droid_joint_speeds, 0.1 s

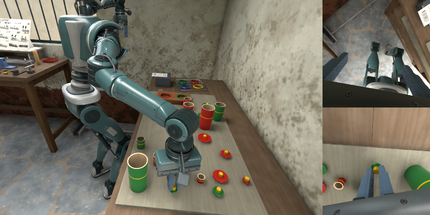R joints 99 123 -106 47 -89 80 -139, -48 -793 893, -2 0 -100, -90 44 2, 12. L joints 128 48 -93 122 -55 98 -104, 313 163 1160, 0 0 -100, 0 -100 0, 110. Torso joints 405. Base. Camera -278 -989 1321, 56 65 -51, 77 -63 4

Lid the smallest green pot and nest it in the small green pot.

[-0.54, 0.32, 0.64, 0.94, 0.03, 0.33, 0.56, 1.00, 0.02, -0.01, 0.02, -0.04, 0.03, 0.03, -0.01, 0.00, -0.017, 0.000, 0.000, 0.00]
